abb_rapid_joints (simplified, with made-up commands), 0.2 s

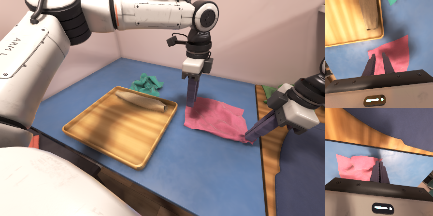R joints 97 26 -92 82 106 -81 -42, 511 -58 43, -3 24 -97, -99 -13 0, 2. L joints 114 30 -109 82 113 -84 -36, 525 157 86, 1 -5 -100, 99 12 0, 25. Torso joints 201. Base. Head 32 42. Camera 141 44 397, 63 39 -67, 53 -85 0
T_ROB_R: MoveAbsJ [97.5,25.7,-92.4,81.8,105.9,-81.3,-41.7], v10, fine, tool0;
T_ROB_R: g_MoveTo 2.4;
T_ROB_L: MoveAbsJ [114.3,29.8,-109.4,81.6,113.3,-84.3,-35.9], v10, fine, tool0;
T_ROB_L: g_MoveTo 25.5;
Set_torso [201.1];
Set_base [0.0,0.0,0.0];
Set_head [32.0,42.0];

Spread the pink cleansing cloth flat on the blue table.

T_ROB_R: MoveAbsJ [97.4,25.8,-92.4,82.2,105.7,-81.2,-41.4], v10, fine, tool0;
T_ROB_R: g_MoveTo 17.4;
Set_head [32.1,42.0];
